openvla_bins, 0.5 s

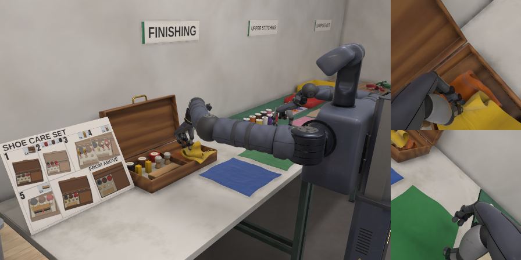R 432 -20 1738, -4 94 33, -82 -22 53, 51, tips 15 14 124, 23 80 125, 6 80 125, -10 40 66, -22 39 60. L -33 80 1618, 16 97 18, 76 0 -65, 0, tips 14 -38 124, 24 -47 125, 6 -49 126, -10 -43 56, -22 -42 51. Base. Camera 680, 3 -94 -33

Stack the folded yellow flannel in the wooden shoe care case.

128 128 128 128 128 128 135 128 128 128 128 128 128 128 128 128 128 128 128 128 128 128 104 129 148 137 124 139 0 128 128 128 128 128 128 128 128 128 128 128 128 128 128 128 128 128 128
